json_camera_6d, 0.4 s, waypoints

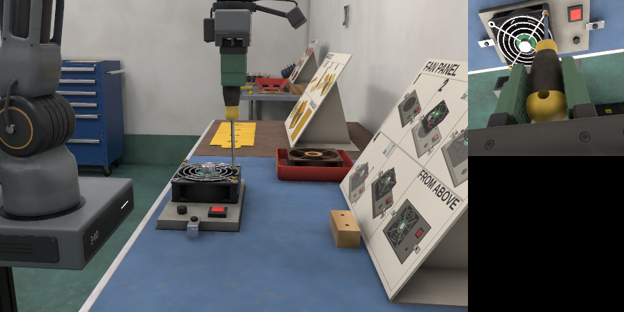R 0 -130 713, -1 97 25, -6 25 -97, 31. Base. Camera 288, 1 -97 -25
{"arm": {"position": [0.000, -0.130, 0.713], "rotation": [0.998, 0.021, -0.061, -0.064, 0.251, -0.966], "gripper": 0.031}, "base": [0.000, 0.000, 0.000]}

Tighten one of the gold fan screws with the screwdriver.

{"arm": {"position": [0.000, -0.133, 0.712], "rotation": [0.998, 0.022, -0.061, -0.064, 0.251, -0.966], "gripper": 0.022}, "base": [0.000, 0.000, 0.000]}
